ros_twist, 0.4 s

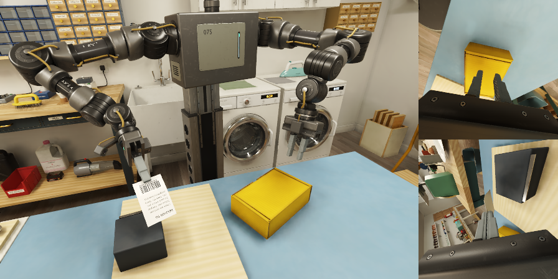R 463 -423 958, 83 9 -55, -55 -4 -83, 0. L 522 52 919, 10 -26 -96, 97 23 4, 25. Base. Camera 963 -462 1304, -81 37 -45, 44 90 -5

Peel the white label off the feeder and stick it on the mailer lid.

right_twist: {linear: {x: 0.049, y: 0.128, z: -0.007}, angular: {x: 0.02, y: -0.03, z: 0.72}}
right_gripper: {position: 0.000}
left_twist: {linear: {x: 0.000, y: 0.000, z: 0.000}, angular: {x: 0.00, y: 0.00, z: 0.00}}
left_gripper: {position: 0.025}
cmd_vel: {linear: {x: 0.000, y: 0.000}, angular: {z: 0.000}}
